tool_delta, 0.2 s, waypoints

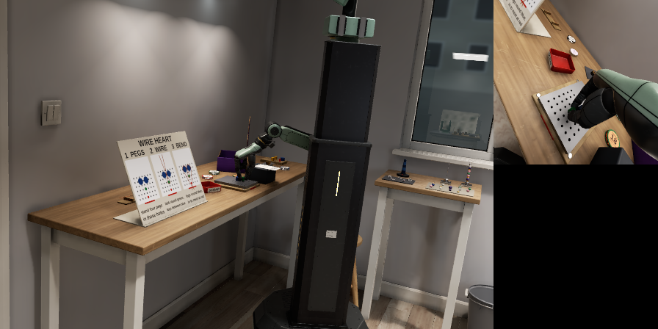R 31 529 2275, 0 100 0, -100 0 -7, 0, tips 20 43 148, 22 68 150, 8 54 76, -13 52 67. Base. Camera 581, 2 20 98, 100 -9 0

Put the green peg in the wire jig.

R500500505t502514495i503486495m500500500r500500500 B500500500
